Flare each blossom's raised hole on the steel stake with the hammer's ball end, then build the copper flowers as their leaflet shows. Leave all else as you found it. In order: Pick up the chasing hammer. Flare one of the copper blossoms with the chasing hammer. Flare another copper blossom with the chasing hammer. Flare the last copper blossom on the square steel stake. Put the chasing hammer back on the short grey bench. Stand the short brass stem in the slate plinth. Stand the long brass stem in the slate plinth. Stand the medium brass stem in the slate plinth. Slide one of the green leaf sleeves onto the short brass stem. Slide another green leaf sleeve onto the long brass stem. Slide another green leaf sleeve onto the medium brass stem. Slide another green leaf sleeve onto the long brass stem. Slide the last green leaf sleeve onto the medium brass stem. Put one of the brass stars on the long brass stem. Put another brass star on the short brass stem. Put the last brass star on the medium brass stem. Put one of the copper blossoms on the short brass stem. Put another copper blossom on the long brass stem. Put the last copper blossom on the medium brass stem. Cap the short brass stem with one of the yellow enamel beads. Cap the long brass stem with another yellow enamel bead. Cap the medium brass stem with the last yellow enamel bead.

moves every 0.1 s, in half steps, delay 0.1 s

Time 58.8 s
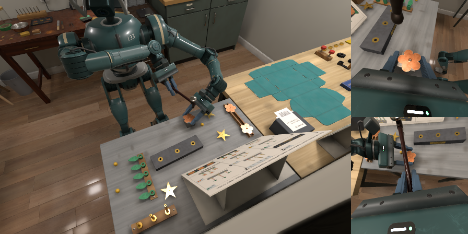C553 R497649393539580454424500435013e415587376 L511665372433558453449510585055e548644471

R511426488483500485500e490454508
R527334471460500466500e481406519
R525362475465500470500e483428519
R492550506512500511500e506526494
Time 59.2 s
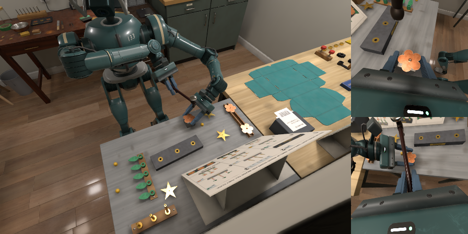C553 R500633390548569445424500435013e414582377 L511665371433558453449510585055e548644471

R464712538552500544500e523610475
R481618523529500523500
R511426488483500485500
R525336471460500466500
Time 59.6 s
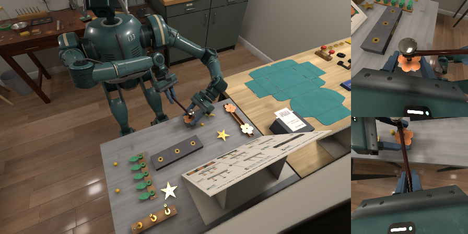C553 R497649393539581455424500435013e416591375 L511665371434558453449510585055e548644471

R523362473465500470500
R494550508512500511500
R464712540550500544500e525608477
R479618523527500523500e514556491
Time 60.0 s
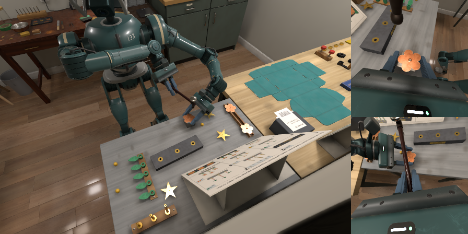C553 R496656394535584459424500435013e417594374 L511665371433558453449510585055e548644471

R508442492488500489500e492464506
R506424494490500492500
R492494510510500508500
R492526508512500511500
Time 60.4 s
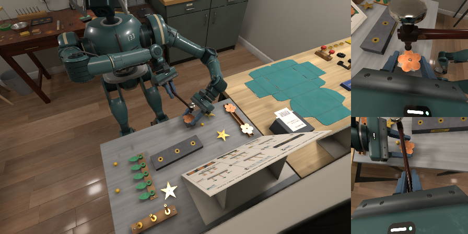C553 R496648394537583457424500435013e415590375 L511665371433558453449510585055e548644471

R498520502
R500510502
R500504500
hold
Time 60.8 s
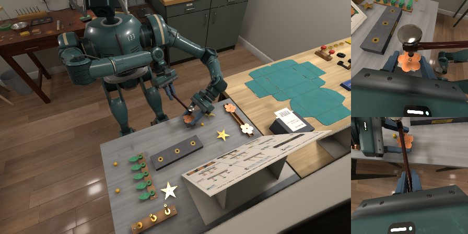C553 R496652395534585461424500435013e416592374 L511665371433558453449510585055e548644471

hold
hold
R511454486483500485500
R521408475467500470500
R523388475465500470500
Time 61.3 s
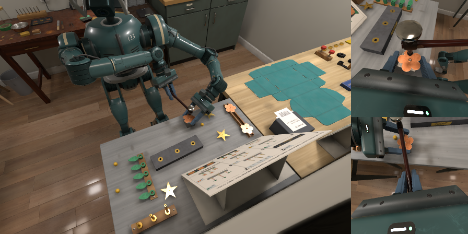C553 R497648394537582456424500435013e415590375 L511665371433558453449510585055e548644471

R517418483477500481500
R487584513519500517500
R462724542554500547500e527612477
R481620525529500523500
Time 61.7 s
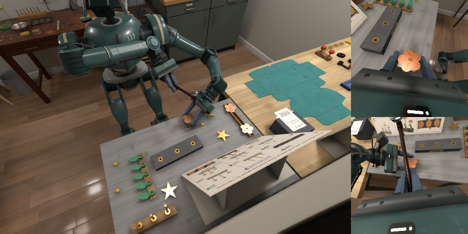C553 R497649393539580454424500435013e417594374 L511665371433558453449510585055e548644471

R511426488483500483500
R525336469462500466500
R523362473465500472500
R494550508512500511500
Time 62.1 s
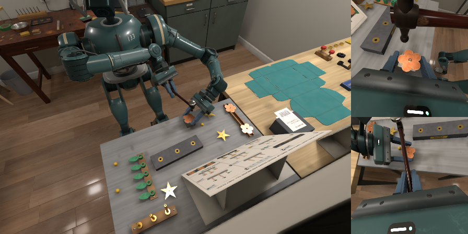C553 R499637391546571447424500435013e414583377 L511665371433558453449510585055e548644471

R464710540550500544500e525608477
R479620523529500523500e514556491
R513428489483500485500
R525336469462500466500
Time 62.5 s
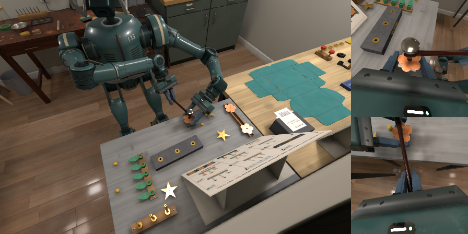C553 R496655394536583458424500435013e416591375 L511665371433558453449510585055e548644471

R521360473465500470500
R494550508512500511500
R466714540552500544500e529608479
R481620523527500523500
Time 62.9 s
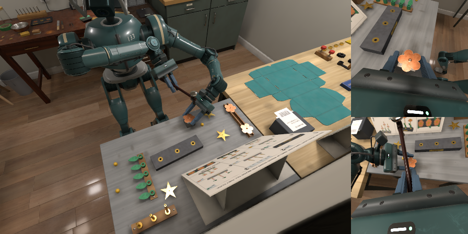C553 R498641392543575450424500435013e415587375 L511665372434558453449510585055e548644471

R511426488483500485500
R525336471461500468500
R521362473465500470500
R492550508512500511500
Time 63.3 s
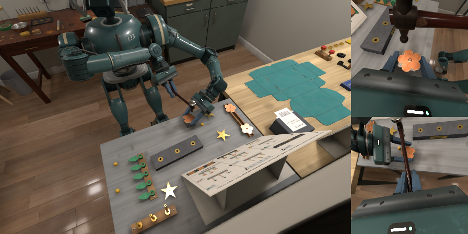C553 R499637391546571447424500435013e414583377 L511665371433558453449510585055e548644471

R466712540552500544500e527608479
R481620523527500523500
R511426488483500483500
R525334471462500466500
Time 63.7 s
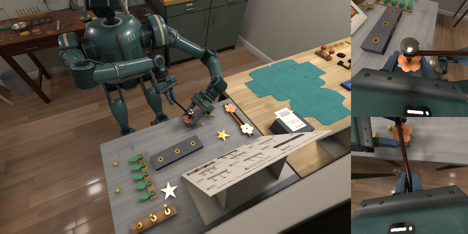C553 R496655394536583458424500435013e416590375 L511665371433558453449510585055e548645471

R523362473465500472500
R494552508512500511500
R464712540550500544500e527608477
R479620523527500523500e515558489
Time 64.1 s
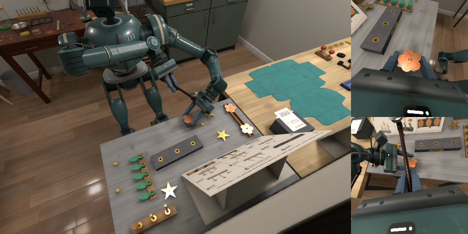C553 R498641392543575450424500435013e415587375 L511665372434558453449510585055e548645471

R511428488483500483500e490456508
R525336469462500466500e477412517
R523360473465500472500e481430517
R494550510512500511500e508526494
